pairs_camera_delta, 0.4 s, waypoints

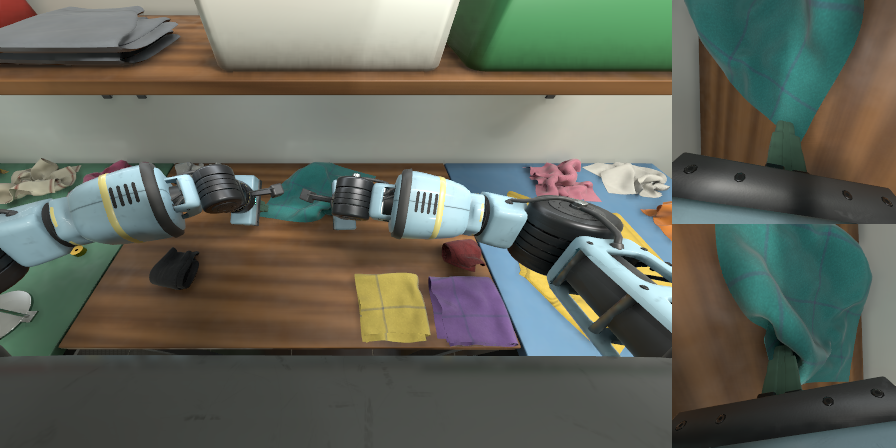R 5 -41 613, -12 2 99, -4 -100 1, 0. L -200 -44 616, 7 9 99, -4 100 -8, 0. Base. Head 0 54. Camera 1271, 0 -58 -81

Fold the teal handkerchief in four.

R: position x=-3 y=+4 z=-2 rotation rx=-0.1 ry=+0.0 rz=+0.0 | L: position x=-10 y=+5 z=-1 rotation rx=-0.3 ry=+0.0 rz=+0.0 | base forward=+0 left=+0 turn_left=+0.0
